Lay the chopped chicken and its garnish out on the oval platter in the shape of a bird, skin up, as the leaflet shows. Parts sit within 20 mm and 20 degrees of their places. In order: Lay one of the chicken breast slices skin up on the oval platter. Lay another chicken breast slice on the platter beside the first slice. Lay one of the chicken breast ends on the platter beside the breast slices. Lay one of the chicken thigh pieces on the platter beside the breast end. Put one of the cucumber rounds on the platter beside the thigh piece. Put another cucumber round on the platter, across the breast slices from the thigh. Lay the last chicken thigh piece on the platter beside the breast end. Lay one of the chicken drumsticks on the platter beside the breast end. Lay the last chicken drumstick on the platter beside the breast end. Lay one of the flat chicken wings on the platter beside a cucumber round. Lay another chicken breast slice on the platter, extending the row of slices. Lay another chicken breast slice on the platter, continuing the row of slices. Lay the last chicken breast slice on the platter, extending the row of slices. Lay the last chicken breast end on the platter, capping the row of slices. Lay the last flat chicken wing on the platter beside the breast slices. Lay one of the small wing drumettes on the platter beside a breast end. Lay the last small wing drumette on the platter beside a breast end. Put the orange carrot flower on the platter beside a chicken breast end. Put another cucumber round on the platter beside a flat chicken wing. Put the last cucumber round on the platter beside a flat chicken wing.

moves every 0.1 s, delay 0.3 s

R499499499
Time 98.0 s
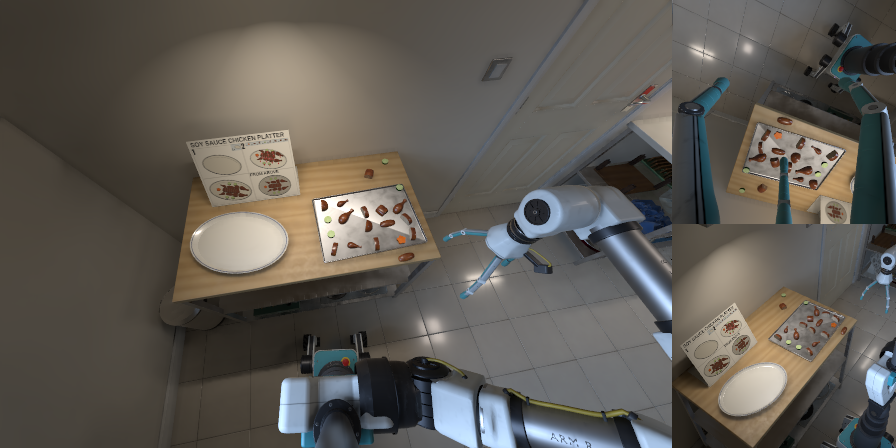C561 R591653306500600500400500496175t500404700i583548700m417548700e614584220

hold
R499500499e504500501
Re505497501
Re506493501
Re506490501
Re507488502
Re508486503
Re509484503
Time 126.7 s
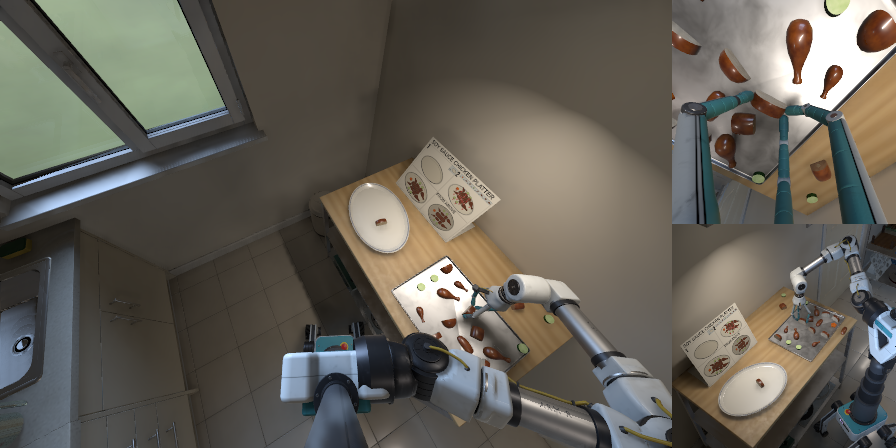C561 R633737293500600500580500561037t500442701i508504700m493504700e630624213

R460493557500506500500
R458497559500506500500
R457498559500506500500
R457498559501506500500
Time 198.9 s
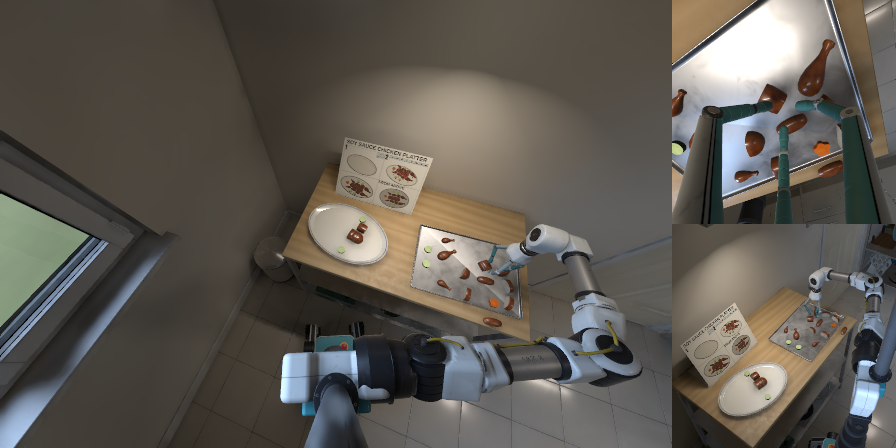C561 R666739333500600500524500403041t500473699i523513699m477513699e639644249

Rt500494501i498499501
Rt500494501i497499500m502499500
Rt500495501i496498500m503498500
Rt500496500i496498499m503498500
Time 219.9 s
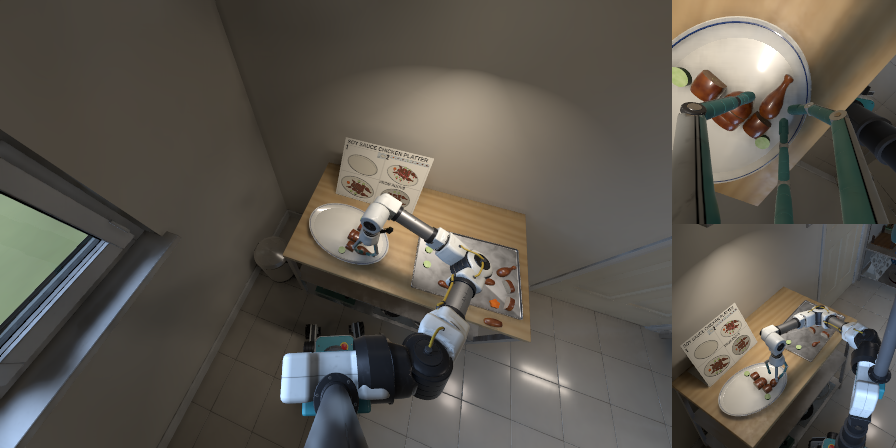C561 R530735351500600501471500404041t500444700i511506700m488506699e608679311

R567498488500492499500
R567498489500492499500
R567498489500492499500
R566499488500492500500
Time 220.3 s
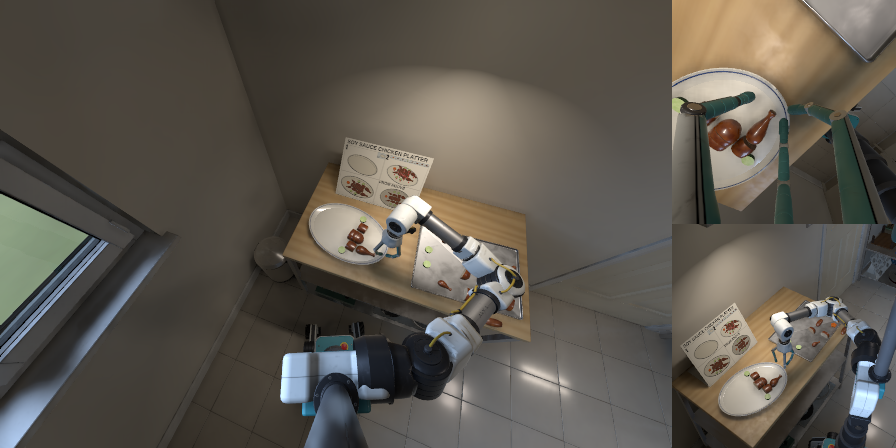C561 R551733347499600500479500402041t500444700i511506700m489506699e623673295

R566499488500492500500
R567499488500492500500
R567498488500492499500
R567498489500492499500
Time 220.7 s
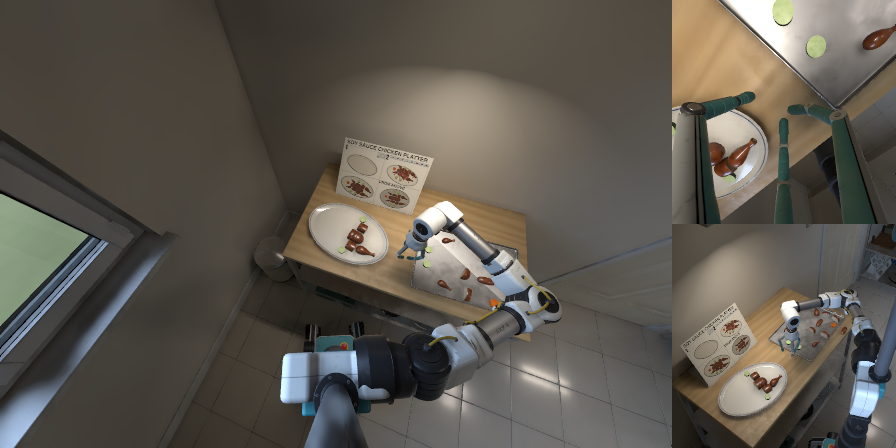C561 R574733344500600500489500401041t500444700i511506700m488506699e633664278

R567498489500492499500
R567498489500492500500
R567498488500492500500
R567498488501492500500
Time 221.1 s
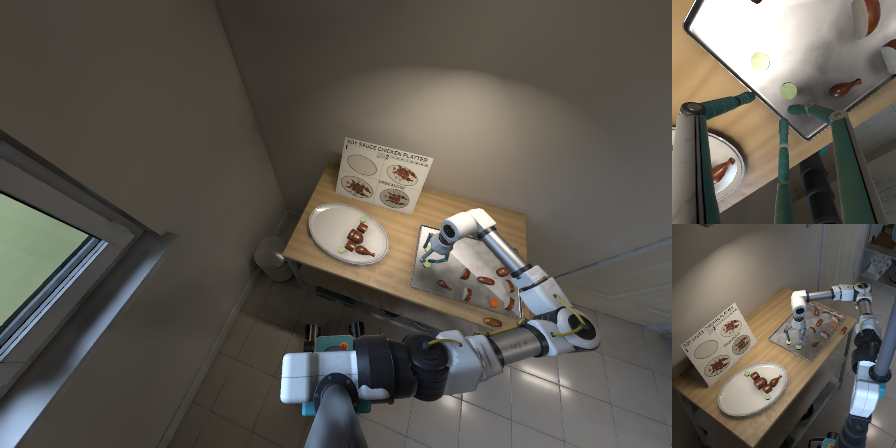C561 R593733341500600500497500400041t500444700i511506700m488506699e638654262

R567499488501492499500
R567498488501492499500e500487482
R567498488500492499500e500493486
R566498488500492500500
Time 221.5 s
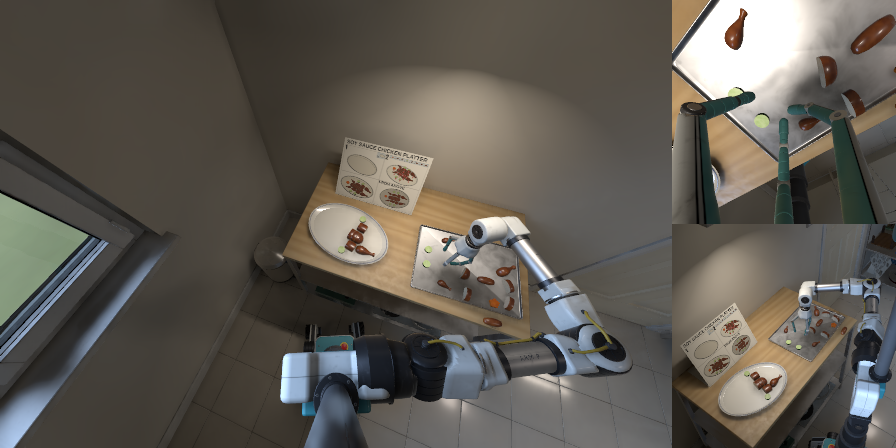C561 R619733337499600500507500400041t500444700i511506700m489506699e639646251

R567498488500492499500
R566499488500492499500
R566499488500491499500
R566499488501491499500
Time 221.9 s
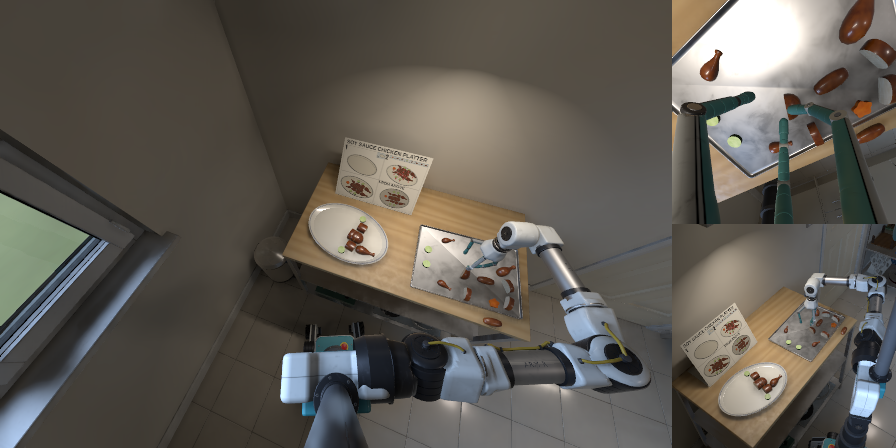C561 R642733333499600500517500401041t500444700i511506700m489506699e639642246

R566500488501492499500
R560504489501492499500
R551509491500492499500
R534513493
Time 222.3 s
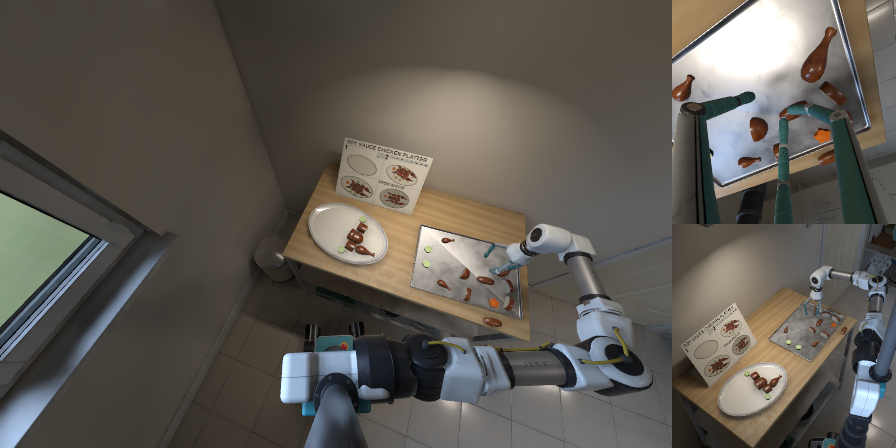C561 R662733330500600499525500403041t500444700i511506700m489506699e639642246

R519514496
R508509497
hold
hold
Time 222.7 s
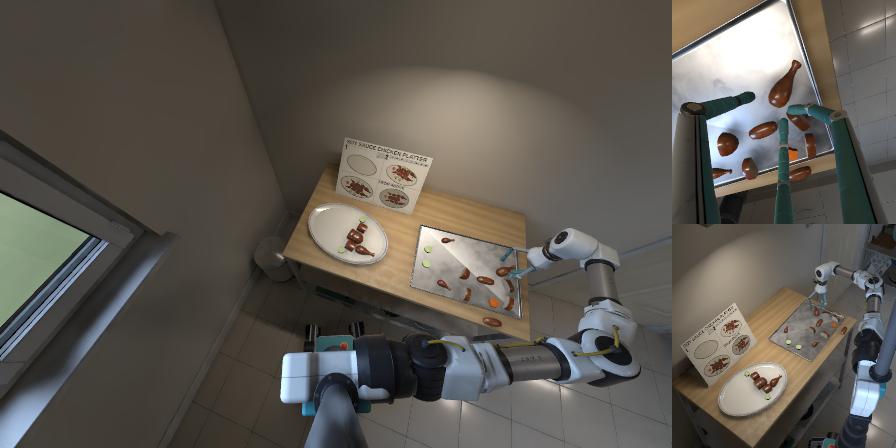C561 R682736327499600500534500406041t500444700i511506700m489506699e639645250

hold
hold
R498507499
R498516499
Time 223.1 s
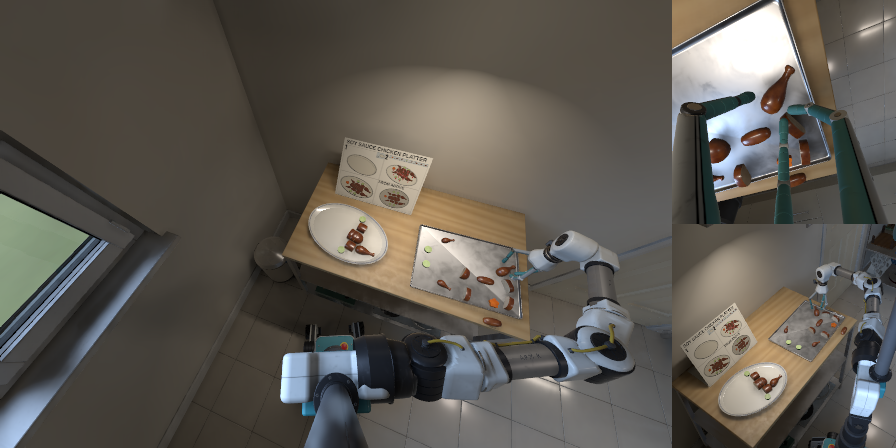C561 R685739327500600500535500406041t500444700i511506700m489506699e639646251

R498520499
R499518499
R498511501
R496505504
R495501507m500501501
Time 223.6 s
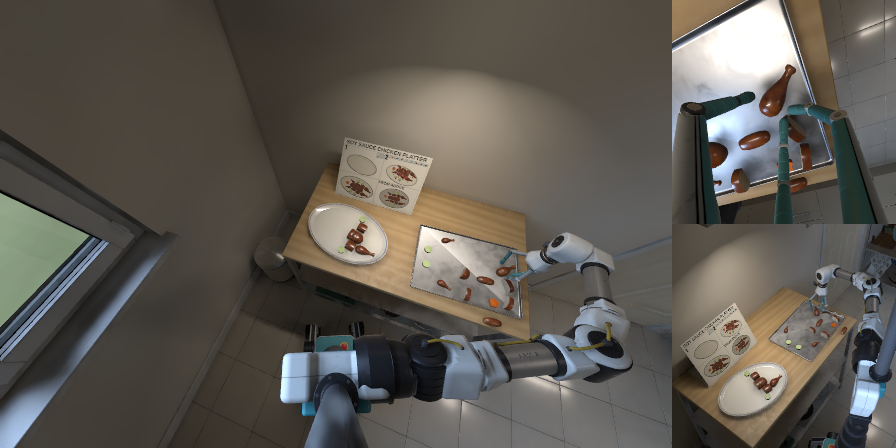C561 R684743327500600500535500406041t500444700i511506700m489506699e639647252

R495500507
R497503504
R498507502
R498506500
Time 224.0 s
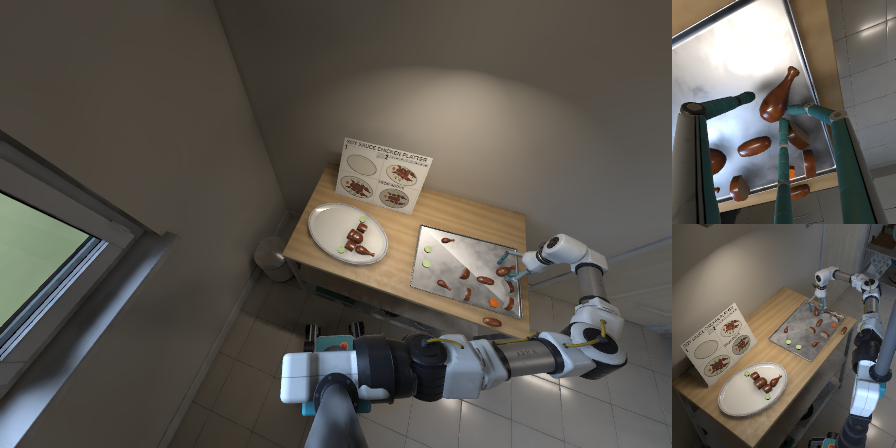C561 R684746328500600500535500406041t500444700i511506700m489506699e639649253

hold
hold
hold
Rt500509500
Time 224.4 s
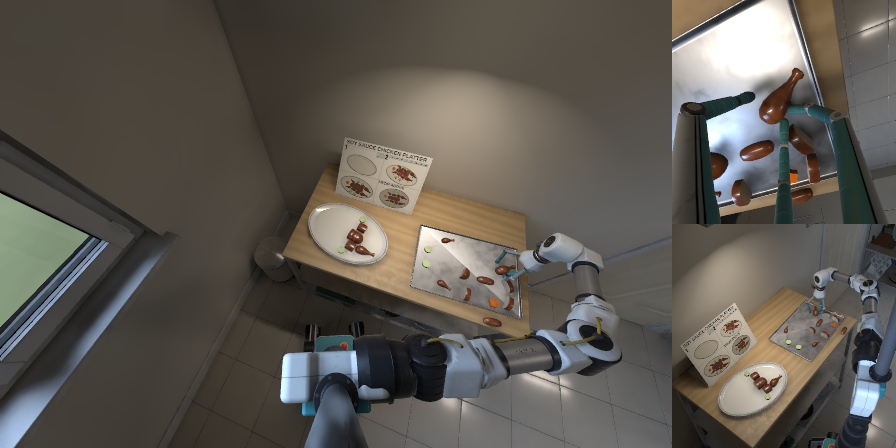C561 R684748330500600500535500406042t500444700i511506700m488507700e639650255

hold
Rt500509500
Rt500508500
Rt500508500
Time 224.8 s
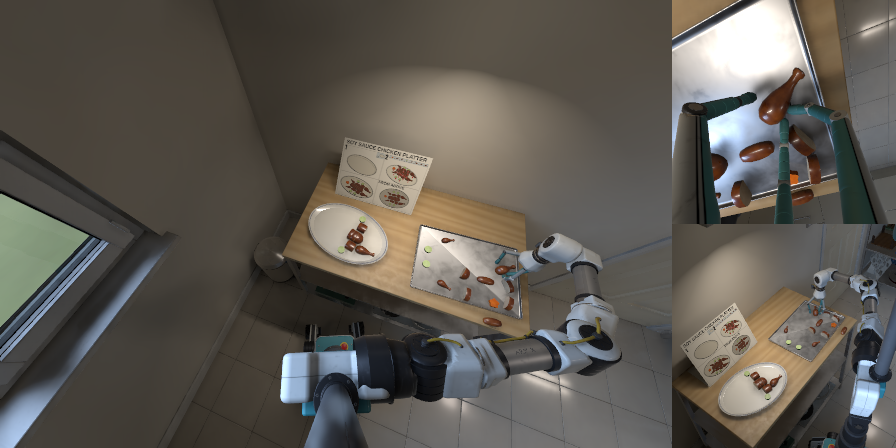C561 R683749329500600500535500406038t500449700i511506700m489507700e639650254

Rt500507500
Rt500509499m500499499
Ri500499499m500498499
Ri500498499m500496499
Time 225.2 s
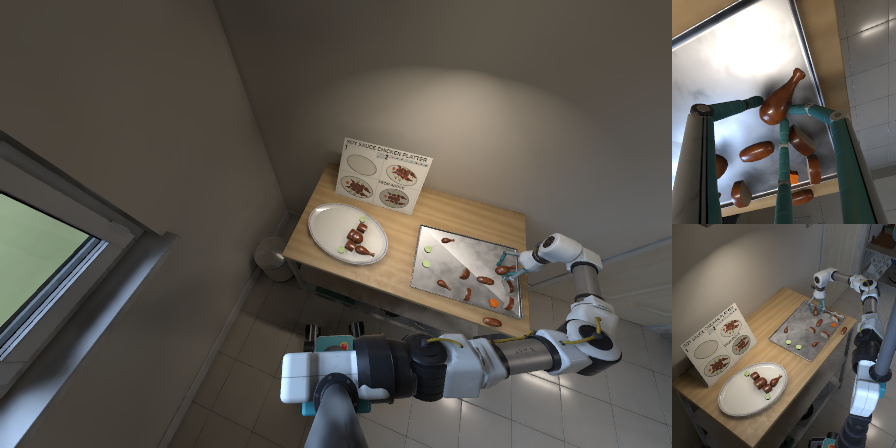C561 R683749329500600500535500406033t500458700i511507700m489508700e639650254

Ri501496498m500494498
Ri501495499m501493498
Ri501494499m502493498
hold
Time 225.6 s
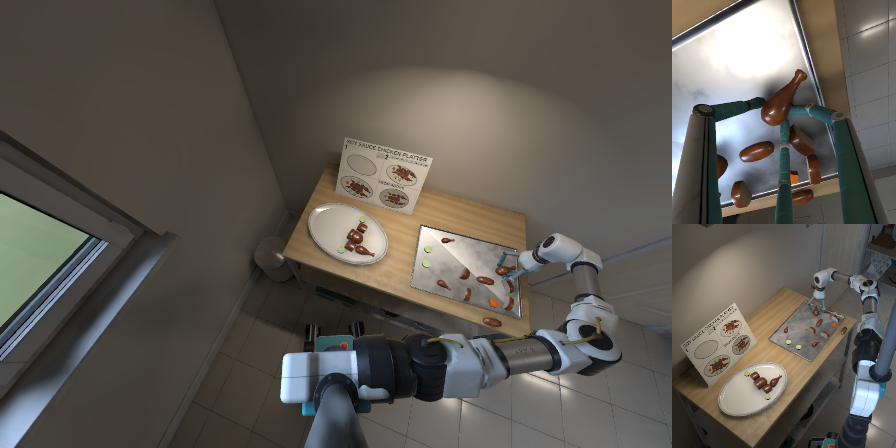C561 R683749329500600500535500406032t500461700i511508699m488508700e639650254

hold
R499493499
R499486499
R499477499
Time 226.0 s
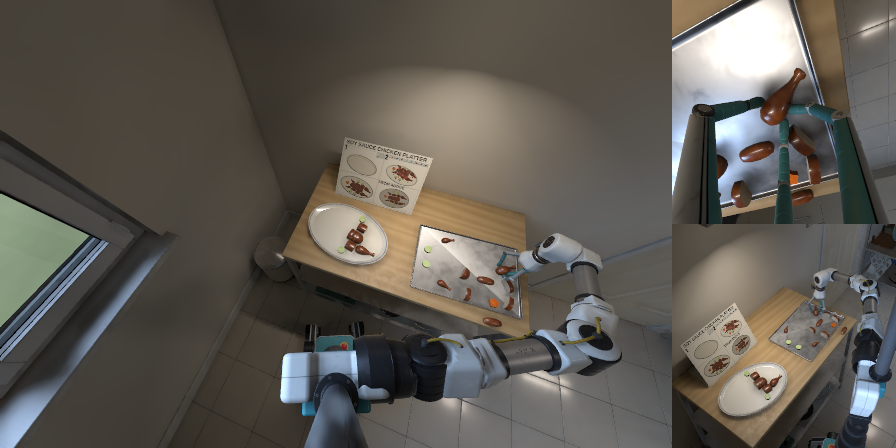C561 R683749329500600500535500406031t500460700i512506699m489507699e639650254

R498472499
R498477499
hold
hold
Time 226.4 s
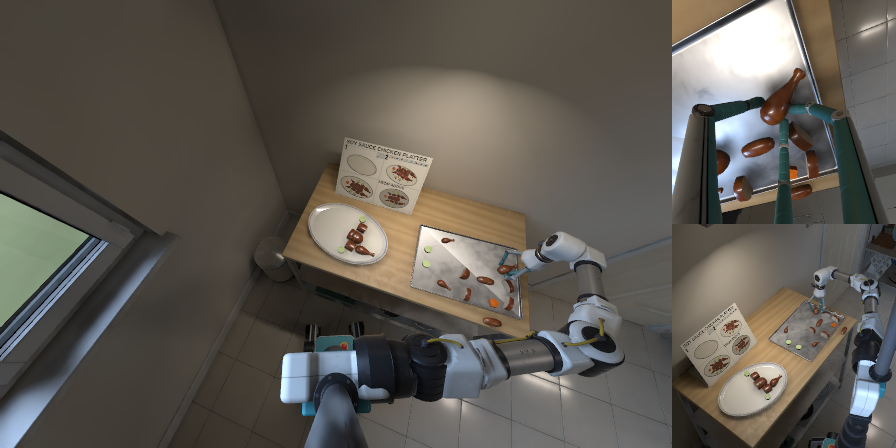C561 R684745329500600500535500406031t500460700i512506699m489507699e639650254

R499497499
hold
hold
R494488500500503500500
R486478502500507500500
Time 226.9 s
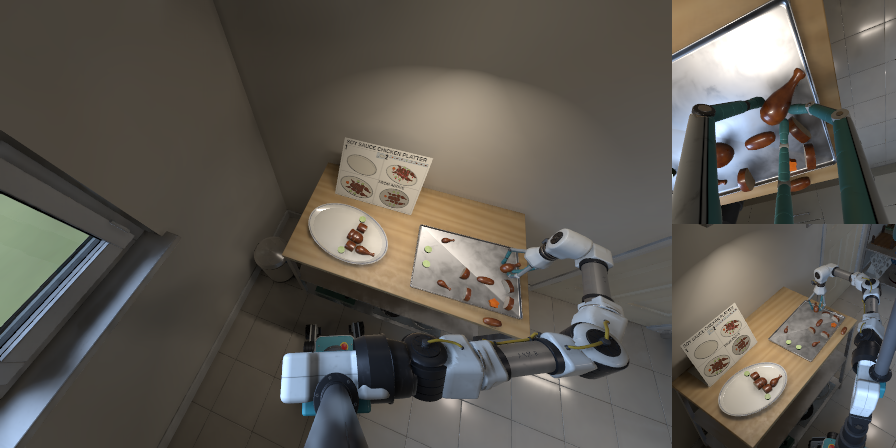C561 R684741329500600500535500406031t500460700i512506699m489507699e639648253

R470474508500510500500
R454477513500512500500
R441484517500513500500
R434491519500514500500
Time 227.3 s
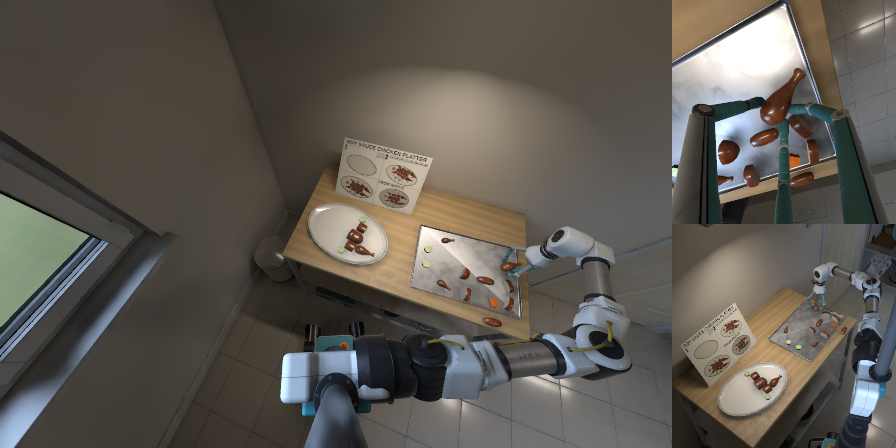C561 R681737330500600500531500405031t500460700i512506699m489507699e639647252

R431495520500514501500
R430498520500515501500
R430498520500515501500
R430499520500515500500
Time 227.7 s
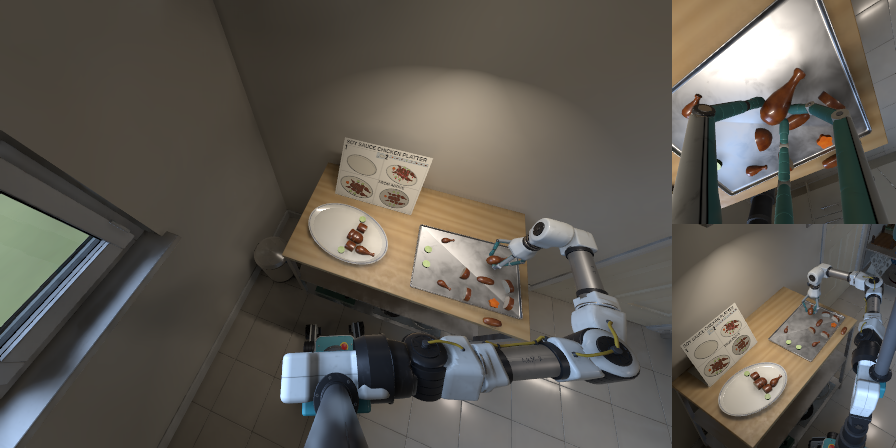C561 R662732336501600500516500401031t500460700i512506699m489507699e639645250

R431498520500514500500
R430498520500514501500
R431498520500514501500
R431498520500514501500
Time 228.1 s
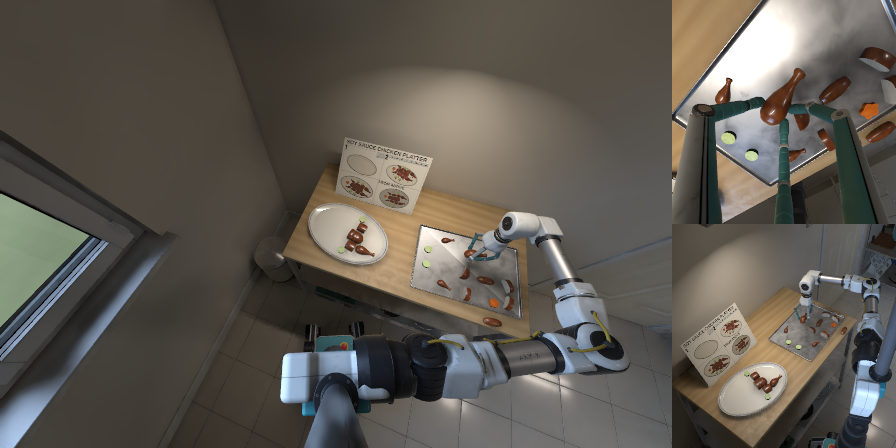C561 R639732343500600500499500400031t500460700i512506699m489507699e639647253

R431498520500514500500e493520533
R431498520500515500500
R430498520500515500500
R431498520500514500500
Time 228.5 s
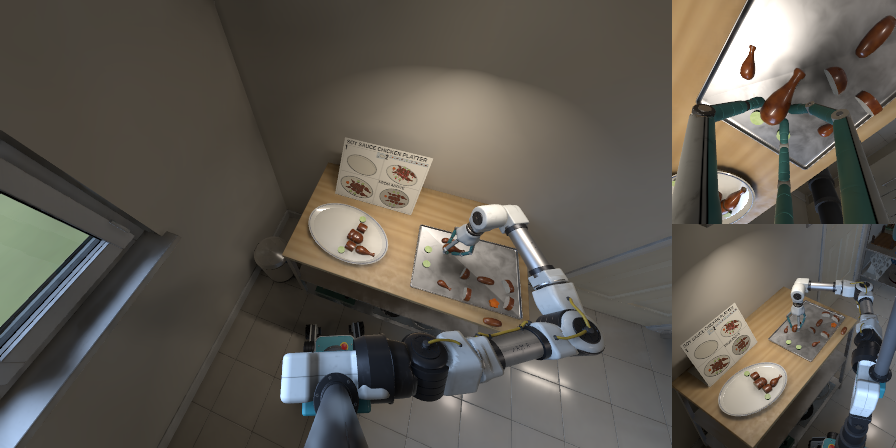C561 R617732350500600500483500401031t500460700i512506699m489507699e638654262

R431498520500514500500
R431498520500514500500
R430498520501514500500
R430499520501514500500
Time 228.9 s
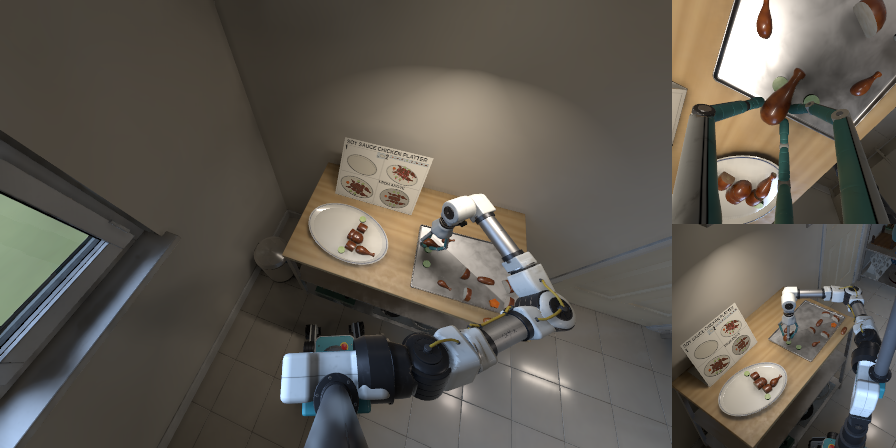C561 R597732356500600500469500405031t500460700i512506699m489507699e634661275

R431499520501515500500
R431498520500515500500
R431499520500514500500
R431500520500514500500
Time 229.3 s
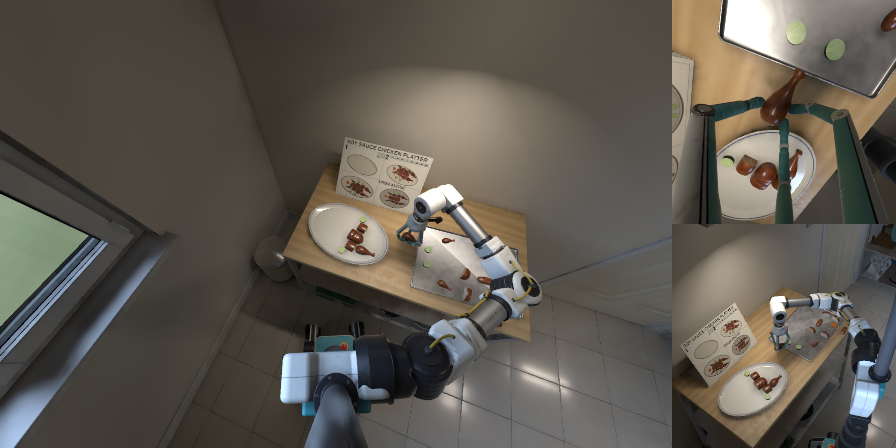C561 R571732364500600500452500412031t500460700i512506699m489507699e626668291

R436504518500514500500e460510538
R443508516501514500500
R458515511501511500500
R473521506501508501500
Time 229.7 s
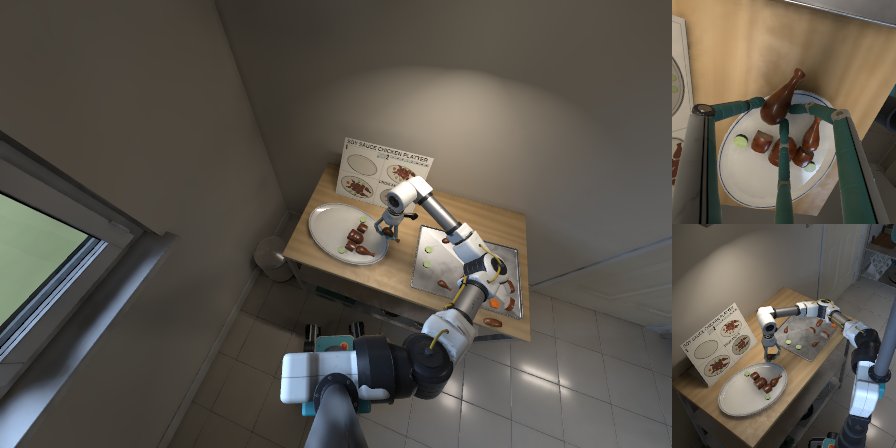C561 R549732371500600500438500422031t500460700i512506699m489507699e612674307

R487526503501505501500
R495528500
R498526500
R499522499500500500500
